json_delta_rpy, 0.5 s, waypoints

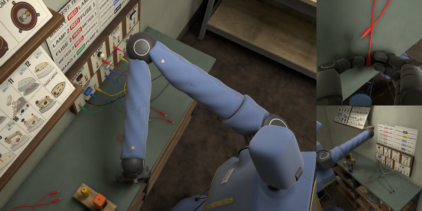R 522 -5 15, 8 -9 -99, -80 -60 -1, 23, tips 0 -24 159, 15 22 160, -15 22 160. Base. Camera 353 367 1489, 12 -47 -87, -92 -37 7

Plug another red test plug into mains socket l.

{"arm": {"position": {"x": -0.5, "y": -0.7, "z": -14.9}, "rotation": {"roll": -0.4, "pitch": -0.3, "yaw": 0.1}, "thumb": {"thumb_x": 0.0, "thumb_y": -0.8, "thumb_z": 0.2}, "index": {"index_x": 0.0, "index_y": 0.0, "index_z": 0.1}, "middle": {"middle_x": 0.0, "middle_y": -0.6, "middle_z": 0.1}}, "base": {"forward": 0.1, "left": 0.0, "turn_left": 0.0}}
